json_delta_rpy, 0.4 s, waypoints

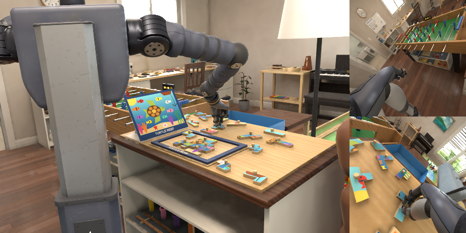R 511 -562 40, 1 0 -100, 67 -74 0, 5, tips 15 37 126, 24 56 126, 6 57 126, -10 40 66, -21 39 59. L 540 219 388, 0 0 -100, -100 0 0, 96, tips 15 12 123, 21 -106 124, 4 -106 125, -13 -107 122, -28 -104 102. Base. Camera -908 -139 473, 96 -14 -25, -16 -99 -5

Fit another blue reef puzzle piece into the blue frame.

{"right": {"position": {"x": -0.6, "y": 0.4, "z": 22.9}, "grip": 0.01, "thumb": {"thumb_x": 0.0, "thumb_y": 3.8, "thumb_z": -2.1}, "index": {"index_x": -1.1, "index_y": -1.6, "index_z": -1.2}, "middle": {"middle_x": 0.0, "middle_y": -0.4, "middle_z": -0.9}, "ring": {"ring_x": 0.0, "ring_y": 1.0, "ring_z": -1.5}, "little": {"little_x": 0.0, "little_y": 0.0, "little_z": -1.5}}, "left": {"position": {"x": 0.4, "y": -0.1, "z": -0.2}}, "base": {"forward": 0.4, "left": 0.0, "turn_left": 0.0}}
